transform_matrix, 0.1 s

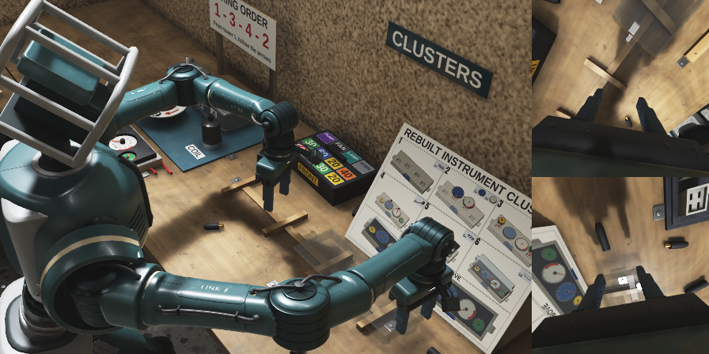R 592 -293 81, 1 1 -100, -97 -25 -1, 55. L 460 100 112, -2 0 -100, -78 -63 2, 59. Base. Camera 53 -972 1049, 27 75 -61, 94 -33 0
right matrix: 0.247 -0.969 0.005 0.592 -0.969 -0.247 0.011 -0.293 -0.010 -0.008 -1.000 0.081; gripper: 0.055
left matrix: 0.631 -0.775 -0.022 0.460 -0.775 -0.631 0.003 0.100 -0.016 0.015 -1.000 0.112; gripper: 0.059
base: 0.000 0.000 0.000

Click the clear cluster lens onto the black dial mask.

right matrix: 0.247 -0.969 0.005 0.592 -0.969 -0.247 0.012 -0.293 -0.011 -0.008 -1.000 0.081
left matrix: 0.385 -0.923 -0.012 0.492 -0.923 -0.385 0.005 0.050 -0.009 0.010 -1.000 0.107; gripper: 0.056
